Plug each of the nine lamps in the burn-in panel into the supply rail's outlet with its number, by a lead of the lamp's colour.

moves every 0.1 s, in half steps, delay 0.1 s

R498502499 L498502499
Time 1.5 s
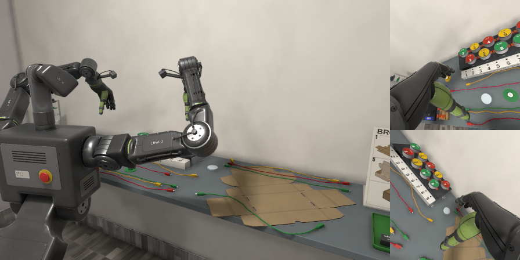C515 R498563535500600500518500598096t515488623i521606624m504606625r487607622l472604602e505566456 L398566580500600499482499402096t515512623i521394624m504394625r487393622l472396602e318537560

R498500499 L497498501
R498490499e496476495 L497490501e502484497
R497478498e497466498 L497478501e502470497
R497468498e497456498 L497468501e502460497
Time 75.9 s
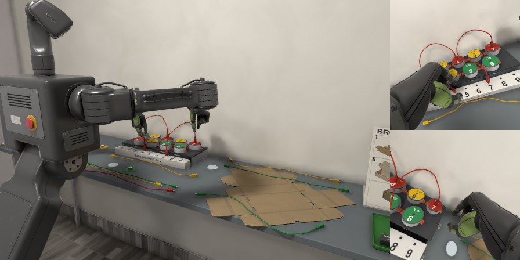C515 R502591585499599516545486588009t515530625i516564626m506544574r490540566l479539560e508536481 L435599593527596499463509408009t515471624i515436625m506457574r490460566l479461560e338565583

R485546437484490469500e505494484 L430528525510508525500
R485544437484492469500e504492486 L432530526512510526500
R487544438484492469500 L432530526512510526500
R486546439482490468500 L430532525510508525500
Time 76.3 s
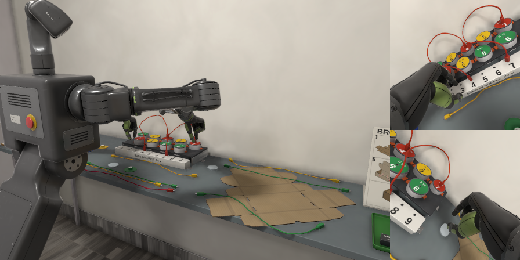C515 R500600571523597506535486593009t515530625i516564626m506544574r490540566l479539560e510536476 L420605599508599506454509411009t515471624i515436625m506457574r490460566l479461560e328562583

R486544439482490468500 L432528526511508524500
R486546439484492469500 L433532524510510525500
R488548440484492469500e499508506 L436534523510510525500
R488554448484492469500e495510516 L442540520512508526500
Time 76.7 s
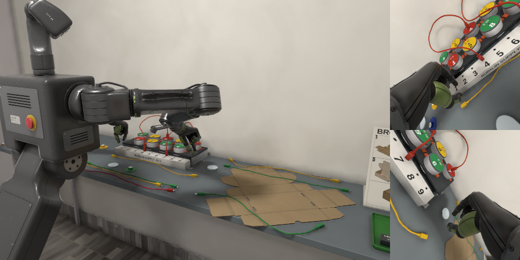C515 R499609558546589497525490596009t515530625i516564626m506544574r490540566l479539560e510540475 L404611606490598514447507416009t515471624i515436625m506457574r490460566l479461560e319561582

R490558456484492469500e491518525 L451544519513508525500e487494499
R492560471484492469500e488526535 L468550510510508522500
R494558487486492473500e483526542 L485552505509508520500
R497552493489494479500e485520535 L496552500507506516500
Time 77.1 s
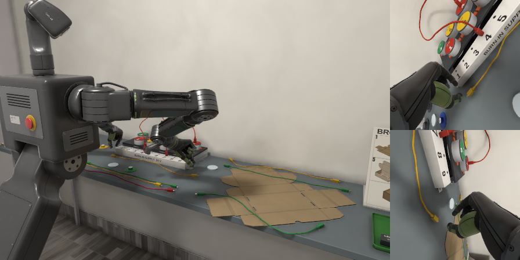C515 R497621550566575492517495598009t515530625i516564626m506544574r490540566l479539560e508545480 L394621609474594523441503420009t515471624i515436625m506457574r490460566l479461560e316561581

R499536497492496486500 L498538499505504510500
R498518499 L501518498504502505500
L500508496
hold
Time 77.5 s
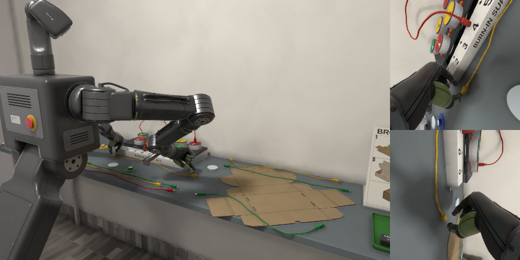C515 R497627549572569491514499599009t515530625i516564626m506544574r490540566l479539560e505550486 L394628610468591527438502421009t515471624i515436625m506457574r490460566l479461560e319564581

R500502500500500500500 L499502497
R500502500
hold
hold
hold
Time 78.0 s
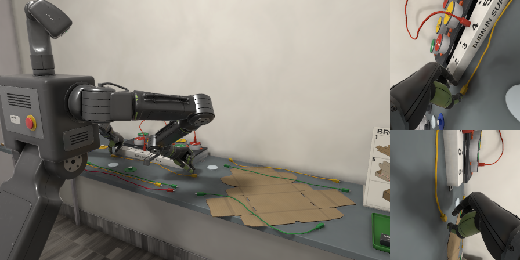C515 R497627549572569490514499599009t515530625i516564626m506544574r490540566l479539560e505550486 L394628609468591527438502421009t515471624i515436625m506457574r490460566l479461560e319564581

R501502498
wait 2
L501508498500502500500
L503514499
L501520498
L500522500
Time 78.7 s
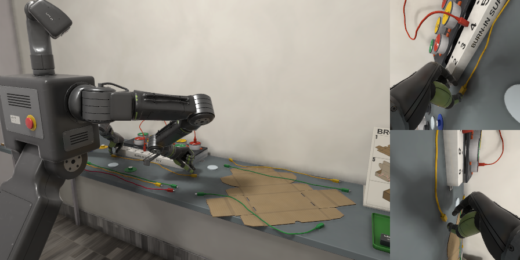C515 R498627549572569490514499599009t515530625i516564626m506544574r490540566l479539560e505550486 L394629609468591527438502422009t515471624i515436625m506457574r490460566l479461560e320565581

L500518500
L499512497
L499506494500502500500
L498504492500504500500
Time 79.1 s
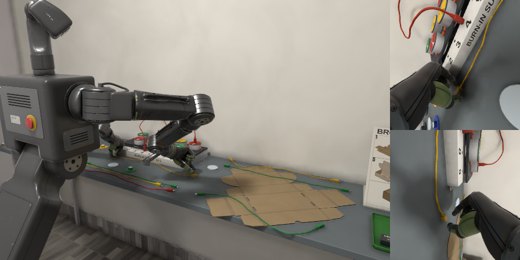C515 R498627549572569490514499599009t515530625i516564626m506544574r490540566l479539560e505550486 L394633610468591527438502422009t515471624i515436625m506457574r490460566l479461560e320567580

L496502488500506500500
L493502484500508500500
L493502481500508500500
L491502480500508500500
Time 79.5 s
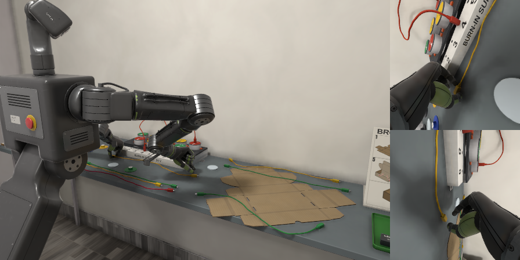C515 R498627549572569490514499599009t515530625i516564626m506544574r490540566l479539560e505550486 L394633607470591529434502425008t515470624i515436625m506457574r490460566l479461560e318567580

L493502484502508501500
L496500488502506501500t501500501
L499490494
L500480500
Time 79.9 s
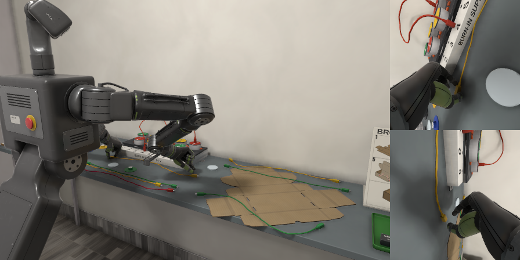C515 R498627549572569490514499599009t515530625i516564626m506544574r490540566l479539560e505550486 L392633604471591531430502429009t515470624i515436625m506457574r490460566l479461560e316567579

L501474503502494504500
L502478504506486509500
L504488500508482514500t500500499
L504496500510478518500
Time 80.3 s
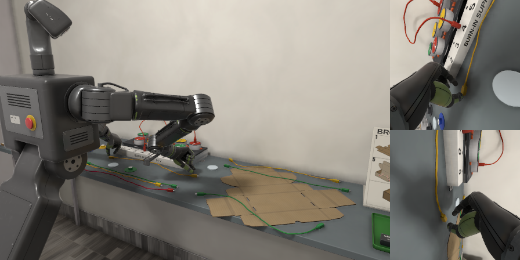C515 R497627549572569490514499599009t515530625i516564626m506544574r490540566l479539560e505550486 L392628605466589531433501425009t515470625i515436625m506457574r490460566l479461560e318565580

L504500500513476517500e562504510
L503504502513476517500
R499500497 L502506501512476519500
L501506498510476518500
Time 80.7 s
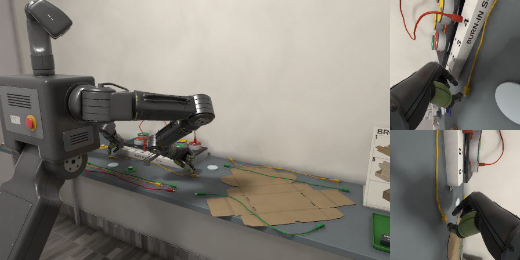C515 R498627549572569490514499599009t515530625i516564626m506544574r490540566l479539560e505550486 L393627605450581531447500415008t515470624i515436625m506457574r490460566l479461560e331568582

L503506499511478516500
L502504501510482514500
L500504500507486511500
L500504500505490508500
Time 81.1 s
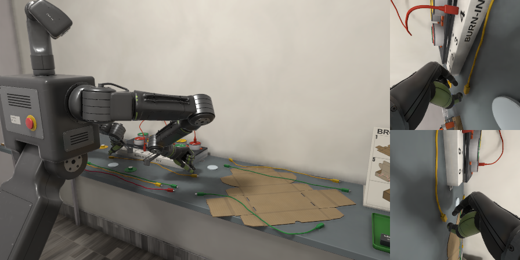C515 R498627549572569490514499599009t515530625i516564626m506544574r490540566l479539560e505550486 L393628606435571527462501408009t515470624i515436625m506457574r490460566l479461560e342571581

hold
hold
hold
hold
hold
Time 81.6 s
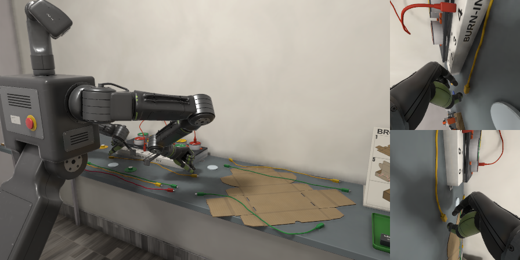C515 R498627549572569490514499599009t515530625i516564626m506544574r490540566l479539560e505550486 L393628606432568526466502406009t515470624i515436625m506457574r490460566l479461560e345572580

L497502501
hold
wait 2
R501510498 L498506499500488500500
R503516499501502498500e500512496 L499510497499476497500
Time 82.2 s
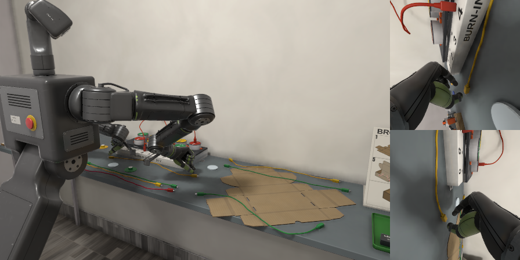C515 R498627549572569490514499599009t515530625i516564626m506544574r490540566l479539560e505550486 L393628606432568526466502406009t515470624i515436625m506457574r490460566l479461560e345572580

R503514499 L499510497499476497500
R501508498 L499510497501482498500
R498512499 L498514499
R497520498e500516493 L498522499
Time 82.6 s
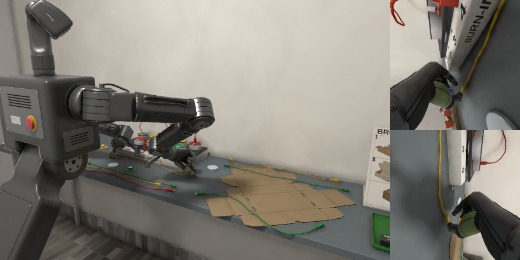C515 R498630549572568490515498599009t515530625i516564626m506544574r490540566l479539560e505552486 L392630605429569514482502402009t515470624i515436625m506457574r490460566l479461560e349575579

R498518499e500514493 L498520499
R500512500 L498514499
R498506499
hold
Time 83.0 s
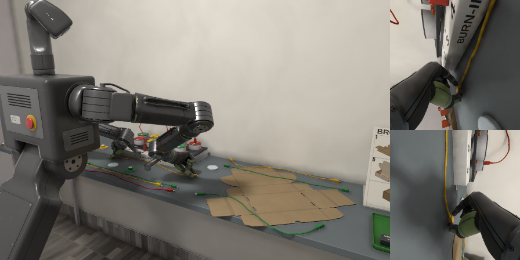C515 R498633549572568490515498599009t515530625i516564626m506544574r490540566l479539560e505556485 L392633605429569514482502402009t515470624i515436625m506457574r490460566l479461560e349576578

R498502499
Lt500500501
Rt500506500i500495500 Lt500496500i501505500
R498502499 Li500505500
Ri500494500 L498504499t500495500i500505500
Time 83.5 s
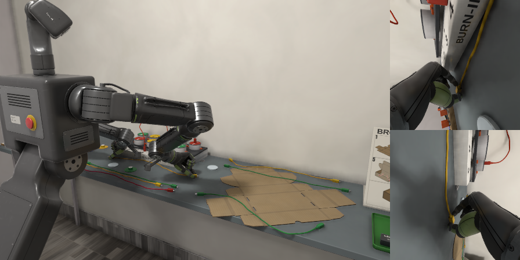C515 R498633549572568490515498599006t515532625i516562626m506544574r490540566l479539560e504556485 L392633605429569514482502402006t515469624i516438626m506457574r490460566l479461560e349576578

R498504499t500506500i500494500 Lt500496500i500505500
Rt500502500i500497500 Lt500496500i500505500
Rt501505498i501495498m500500499l500500499 Lt501498499i501503499
Rt502509496i502491496m500500497r500500497l500500497 Lt501494498i501507497m500500498r500500498l500499498
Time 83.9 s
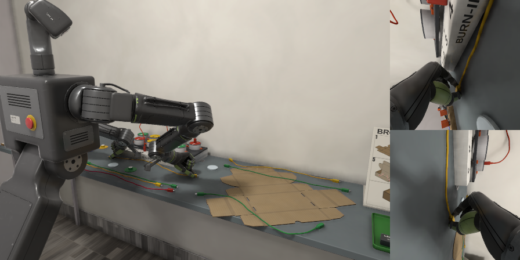C515 R498633549572568490515498599001t514535625i516559626m506544574r490540566l479539560e504556485 L392633605429569514482502402001t514466625i516442626m506457574r490460566l479461560e350577578

Rt502512495i502488495l501500497 Lt502490496i502511495m500500497r500500497l501500497
Rm500500497r500500497 Lt501493498i501507498
Rt501511497m500500497r500500497l501501497 Lt501496499i501504499m500500497r500500497l500500497
Rm500500497r500500497 Lm500500497r500500497
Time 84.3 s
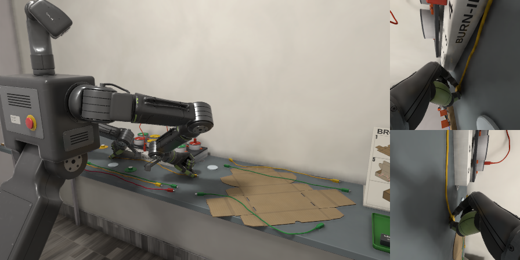C515 R498633549573568490515498599000t515536624i516558625m506544571r490540563l479539557e504556485 L392634605429569514482502402001t515465624i516443625m506456572r490460563l479461557e349577578

Rm500500497 Lt501495498i501505498m500500497
Rm500500497r500500497l500500498 Lt501493498i501506498m500500497r500499498l500499498
R498498499t502513496i502487495m500500497l500500498 L500500500498500499500t501490497i501509497m500500497r500499498
R494480501503500507500t502516495i503484494m500500497r500501497 L501486498497500493500t501493498i501507498m500500497r500499497l501499498
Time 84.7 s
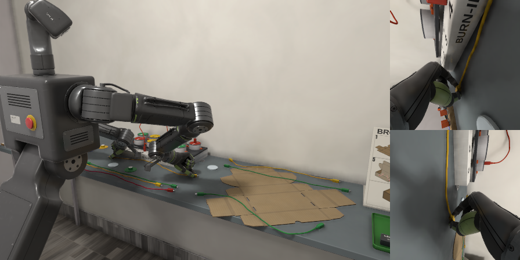C515 R498633549572568490515498599000t515536624i516558625m507544568r490540559l479540554e504556485 L392634605429569514482502402001t515465624i516443625m506456568r490460560l479460554e349577578

R487456509508504514500t502514495i502486495m500500497l500501498 L504470498495502485500i501506498m500500497l500499498
R471438527511506524500t501509497i501491497m500500497 L506452499494502475500m500500497e463466522
R457430546512506529500t501507498i501493498m500501498r499501499e506454506 L505438503491502469500m500499498r499499499
R451430559513508532500l500501499 L504432512490504468500l500499499
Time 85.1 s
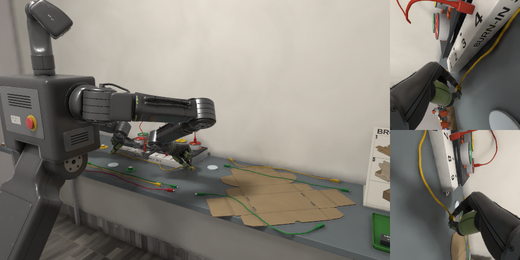C515 R494623553562578493519494598000t514536624i516558625m507544564r491541557l479541552e506552483 L394626605440579512481501402001t515465624i516443625m507456565r490459558l478459552e345573580

R447436566515508533500t502507498r499502499l500501500 L503434518490504468500
R447440566515508533500 L502434523491504466500r500499499
R447440566513508532500 L501434524491504466500
R447440566515508533500e483476534 L501434524490504468500
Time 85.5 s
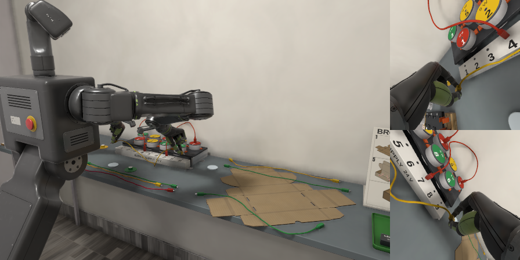C515 R481610568540591498527490596001t515536624i516558625m507545563r490543556l478542551e505546488 L396611609462592507478498403001t515465624i516443625m507455564r490458557l478458552e333566583

R448442564516508531500e484474533 L502436523490504468500
R450442565516508531500 L502438523491504466500e455468500
R448444564515508533500 L501440522490504468500
R447440566515508533500 L504448524490504468500t501493498i501507497m500500499
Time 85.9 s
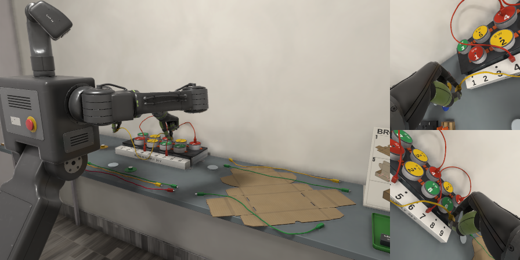C515 R469596583517598507535488593001t515536624i516558625m507545563r490543556l478542551e501542495 L398596614487599500474497403001t515465624i516443625m507455564r490458557l478458551e322561583

R449450562513508532500t501508497i501491497 L507472519488504466500i501507498
R451446564516508531500t501508498i501492498 L511486516491504466500t501494498
R451452564516508531500i501492497 L515502514491504466500i501506498
R455468561515508533500 L517524511491504466500
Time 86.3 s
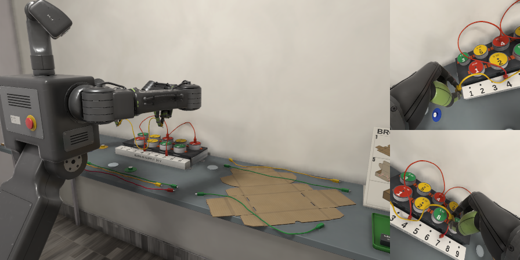C515 R456584598493598516544488589001t515536624i516558626m507545563r490543556l478542551e496541503 L401591618512599492470496405001t515465624i516443625m507455563r490458557l478458551e314559581

R459488557516508534500 L521540508491504466500
R469514554516508531500t501511497i501490497 L524554508491504469500t502492498i501507498
R476540549516508531500t502512496i502489497 L525562506491504469500
R484568544515508533500t502514495i502487495e479554511 L526566504491504466500t501491497i501509497r500499499
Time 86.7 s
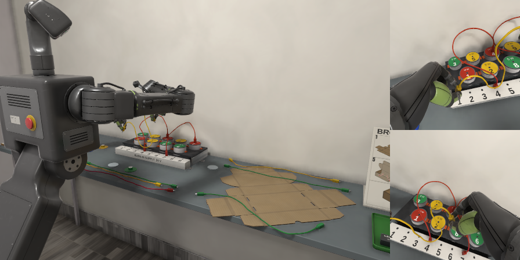C515 R446584612470591527552491585001t515536624i516558625m507545563r490543556l478542551e489547510 L406600621536592484466497406001t515465624i516443625m507455563r490458557l478458551e309565577

R489586540515508533500t502515494i503485494m500500499e477562507 L526566504491504466500t501490497i501511496
R493588533515508528500t502516494i503483493l500500499e476566501 L521562501491502469500t501488496i502513495
R496582526513508525500e475560498 L514554500493502474500t502486496i503514495
R498564515510506518500e479544499 L509542501496502481500t502488497i502512496
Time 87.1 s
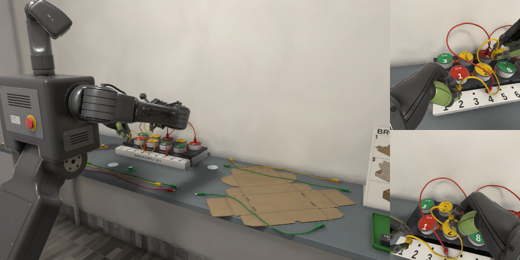C515 R443601621452579538558496581000t515536624i516558625m507545563r490543556l478542551e484561511 L412613622556579476463498407001t515465624i516443625m507455563r490457556l478458551e308574573

R499544506509504513500e487528499 L504528500497502486500t501493499i501507498m500500499l500500499
R500522500505502508500t502514495i502486495 L501514498500500493500t501494499i500506498
Rt501509497i501491497 Lm499500500
Rt501507498i501493498 Lt502494498m500500501l501500501
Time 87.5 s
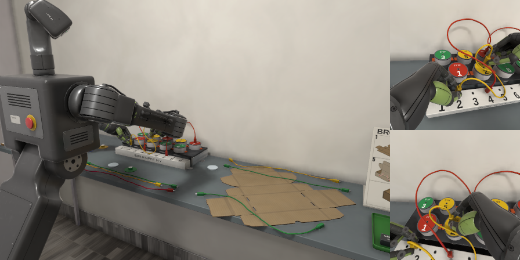C515 R442608623446573543560498580000t515536624i516558625m507545562r490543556l478542551e481569510 L413618622563573474462500407001t515465624i516443625m507455562r490457556l478458551e308577571

R500502496m500500501l501500501 Lr500500501
hold
hold
L502500497
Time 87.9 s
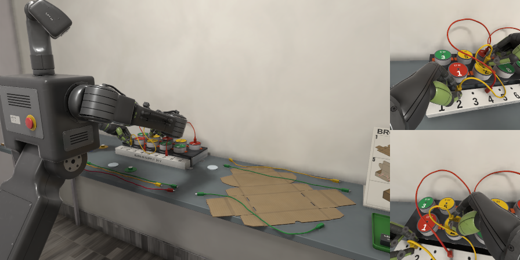C515 R442608623446573543560498580001t515536624i516558625m507545563r490543556l478542551e481569510 L413618622563574474463500407001t515465624i516443625m507455563r490457557l479458552e308577571

R502500497
hold
hold
hold
R502506497502500504500 L501506494498500492500
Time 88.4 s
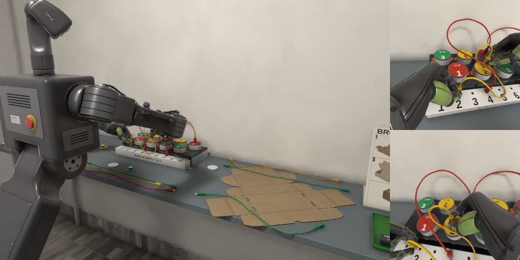C515 R442608623446573543560498580001t515536624i516558625m507545563r490543556l478542551e481569510 L413618622563574474463500407001t515465624i516443625m507455563r490457557l479458552e308577571

R503510495503500507500 L501512494495500485500
R503512495 L500512496497500489500
R502512497 L500510496
R502512497 L499512497
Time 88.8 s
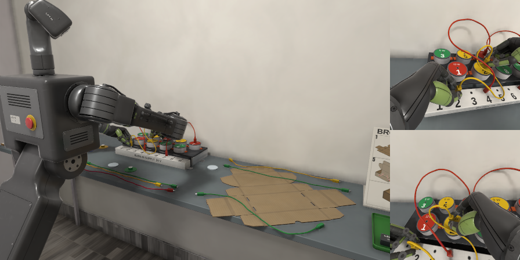C515 R443610623444571543560499580001t515536624i516558625m507545563r490543556l478542551e481570509 L413619621568568473463500407001t515465624i516443625m507455563r490457557l479458552e308579570

R502512497 L501512498
R499508497 L501508498
Rt500509497i501491497 Lt500493498
Rt501510497i502490497 Lt499491497i501508497
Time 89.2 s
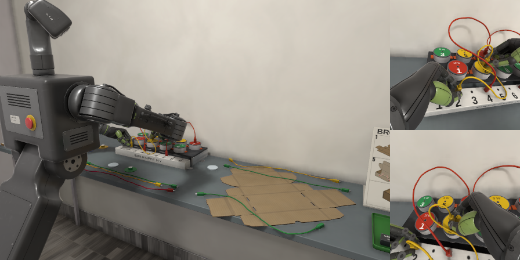C515 R443611622444571544560498580001t515536624i516558625m507545563r490543556l478542551e481571509 L413621621568568473463501407001t516465624i516443625m507455563r490457557l479458552e308580569

Rt501512496i502488496 Lt500490497i502510497r500500499
Rt501516495i503484494 Lt500486495i502514495
R498506499500498496500t502524490i504476489 L500506496504504498500t502479492i504521491
R497508498499496490500t503526489i505474488 L499510494509506494500t502475489i505525488
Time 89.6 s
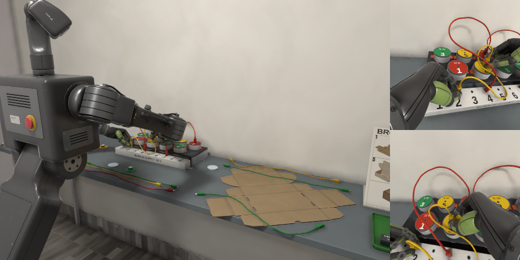C515 R443612623444571544560498580000t516536624i516558625m507545563r490543556l478542551e481571509 L413621621568568473463501407001t516465624i516443625m507455563r490457556l479458552e308580569

R498516496502492489500 L497518493510508495500m500500499l500500499
R498524496505490492500m500500499 L499526494509510496500t502475489i505525488
R500532496507488493500t502526489 L500534493511510497500
R500536496507490493500 L499540490510510499500e503512495
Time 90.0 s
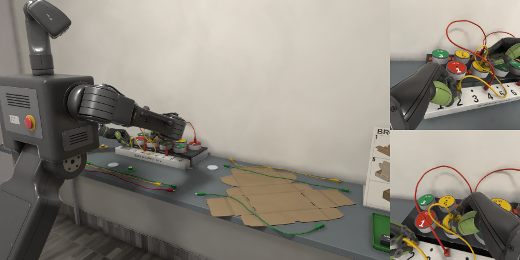C515 R442612623447573543556492583000t516537624i516558625m507545563r490543556l478542551e480571509 L413621621570566475458510410000t517463623i516443625m507455563r490457556l478458551e308581568

R500536496501494494500 L501536491e503506499
R502532497497500498500 Le501498503
R501520498490508505500 L503520495489496507500
R503510499483514508500 L503508499482488510500
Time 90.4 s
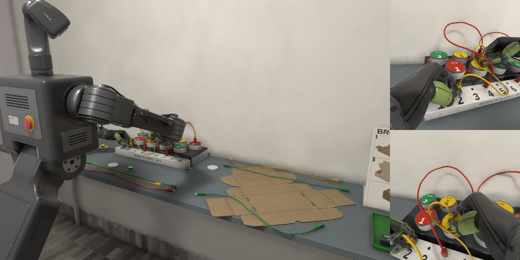C515 R442613622447572544551486585000t517538624i516558625m507545563r490543556l478542551e480572509 L413623621571566476455516412000t518462623i516442625m507455563r490457556l478458551e308582568

R500508500487510506500 L503508499
R499510497 L500510496495496504500
R500510496498502499500
L500510496
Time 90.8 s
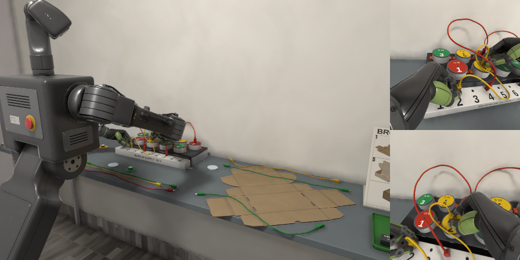C515 R443613623446573542557495582000t517538624i516558625m507545562r490543556l478542551e480571510 L413622621570567475460507408000t517463623i516443625m507455563r490457556l478458551e307578570

hold
R499510497 L500508496t502481493i504520492
R498504499t501518493i504481492m500500502r500499501l501499501 L502504497t500494498i501507498
R497498501500500500500t499504498i501495498m500498506r500500504l501498505 L504496498500500500500t500501500i499499500
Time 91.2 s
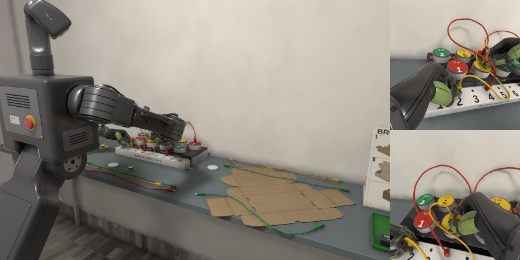C515 R442613623447573543558494582000t517538624i516558625m507545562r490543556l478542551e480571510 L413622621570567475461506408000t517463623i518442626m507455563r490457556l478458551e307578570

R498496503t498494500i499505500m500497508r500498505l500499505 L506492499t499503500i494497500
R498494503t498492500i497506500m499499508r500498508l500499504 L504494500t500504500i498496500
R499486502499500502500t499492501i498506500m500499504 L503488499497500501500i499497499
R499480497495500504500t500495500i499503500m500500502r500499503l500500502 L501482498492500502500
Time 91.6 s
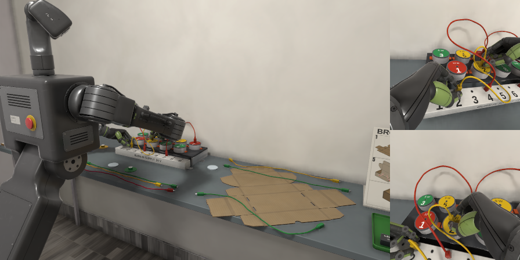C515 R442612624447573542558495582004t515533624i516561625m507543570r490541562l478540556e479571510 L414621621570567475461506408004t516466623i517440626m507455562r490457556l478458551e307578570

R500480496495500504500t500499500m500500502r500500502l500500502 L501482498491500504500t500501500i499498499m500501503r500501502l500501502
R502486497496500502500r500500501 L501486498492500505500t499502500i499499500m500501504r500503504l500501503
R501492498t500501500 Lt499502501m500503506r500502506l501502506
Rm500501501l501500501 Lt499502501m500500507r500501504l500501504
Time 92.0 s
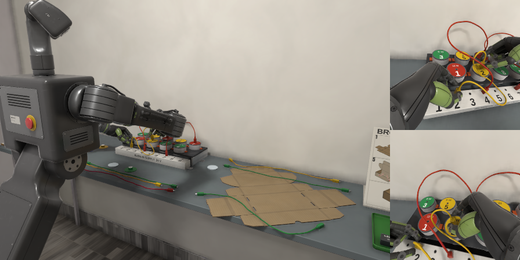C515 R442608624445573540558499582009t515529624i515564625m506543573r490540566l478540558e480568511 L414618621568567470461500408007t516468623i516437625m507456565r490458558l478459552e308576572

Lm500499505
Rl501499501 Lm500500504r500500502l500500502
Rt500504500i500495500 L502500497t500495500i500504500m499500504r500500504l501501503
R498500499e500486507 L505500496l501501503
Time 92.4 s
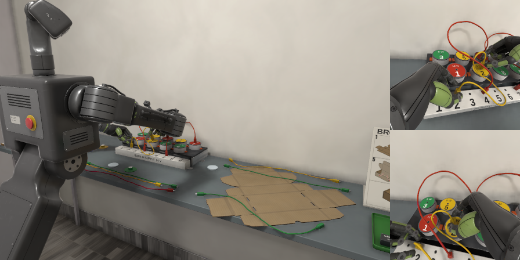C515 R442607624445573540558499582009t515529624i515564625m506544574r490540566l479540559e480568511 L414617622568567470461499408009t515470624i515436625m507456571r490459562l478460556e308576572

R494500501t500504500 L508500495t500495500i500504500
Rt500504500i501495500 Lt500496500i501505500
Rt500504500i501495500 Lt500496500
R502500497t500504500i501495500 Lt500496500i501505500
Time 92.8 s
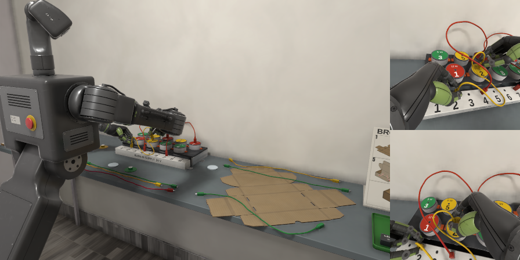C515 R441607624445574540558499582002t515534624i516559626m506544574r490540566l479539559e480567512 L415617621568567470460499408001t515465624i516441625m506457574r490459566l479461559e308576572

R503500495t500504500i500495500 L499502497t499500500i500505500
R504502493t500504500i500495500 L497504498501502498500t500496499i500504499
R507506493501498498500t500503499i500496498 L494506499503504499500t500492497i501507497m500500497r500500498l500499498
R506512494505494496500t501511497i502488496m500500498r500500497l500500498 L494514499506506499500t501488496i502508496r500500497l501500497
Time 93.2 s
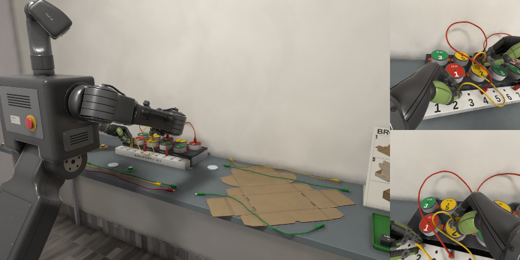C515 R442607624445573540558499582000t515537625i516555626m506544574r490540566l479539559e480567512 L414617621568567470460500408000t515464625i516445626m506457574r490459566l479461559e308576572

R505520496508490495500t501517494i503482493m500500497 L498520499508508498500t501487495i502509496m501500497
R507526497507490493500t501520493i503481492m500500497r500500497l501500497 L498526499509510496500t500486495i502512495m501500497r500500497l501500497
R508530498506490494500m500500497r500500497l501501497 L498532499508510498500t499485495i502514495m500500497r500500497
R506530499502494497500t500519493i503481492m500500497r500500497 L498532499504506500500m500500497l500500498
